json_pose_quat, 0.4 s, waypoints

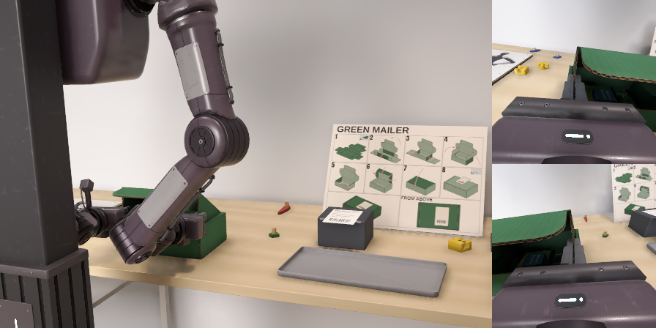R 315 -122 97, 100 0 -9, 0 -100 -3, 2. L 312 89 98, 100 3 -9, 3 -100 3, 2. Base. Camera -894 -745 492, 91 37 -19, 37 -93 -3
{"right": {"position": [0.315, -0.122, 0.097], "rotation": [0.010, -0.738, 0.011, -0.675], "gripper": 0.002}, "left": {"position": [0.312, 0.089, 0.098], "rotation": [0.001, -0.737, -0.021, -0.676], "gripper": 0.002}, "base": [0.000, 0.000, 0.000]}

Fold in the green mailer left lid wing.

{"right": {"position": [0.316, -0.122, 0.097], "rotation": [0.009, -0.740, 0.012, -0.672], "gripper": 0.018}, "left": {"rotation": [0.002, -0.740, -0.025, -0.673], "gripper": 0.018}}
